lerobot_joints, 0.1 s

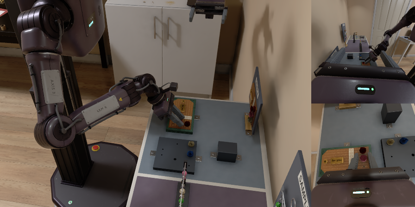R joints 19 43 -64 116 6 -67 -117, 466 -98 42, 64 3 -76, 5 -100 0, 28. L joints 54 64 -55 89 -46 64 -139, 514 174 324, -3 -100 -7, -100 3 -5, 110. Torso joints 813. Camera 572 -943 893, -17 72 -67, 98 22 -2
{"right_j1.pos": 18.7, "right_j2.pos": 43.2, "right_j3.pos": -64.0, "right_j4.pos": 116.2, "right_j5.pos": 6.2, "right_j6.pos": -67.0, "right_j7.pos": -116.9, "right_grip.pos": 26, "left_j1.pos": 54.4, "left_j2.pos": 64.3, "left_j3.pos": -54.9, "left_j4.pos": 88.6, "left_j5.pos": -46.3, "left_j6.pos": 63.9, "left_j7.pos": -139.0, "left_grip.pos": 100, "t1.pos": 812.7}

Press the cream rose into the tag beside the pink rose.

{"right_j1.pos": 15.4, "right_j2.pos": 43.4, "right_j3.pos": -56.9, "right_j4.pos": 117.6, "right_j5.pos": 0.0, "right_j6.pos": -66.9, "right_j7.pos": -115.8, "right_grip.pos": 30, "left_j1.pos": 54.4, "left_j2.pos": 64.3, "left_j3.pos": -54.9, "left_j4.pos": 88.6, "left_j5.pos": -46.3, "left_j6.pos": 63.9, "left_j7.pos": -139.0, "left_grip.pos": 100, "t1.pos": 812.7}
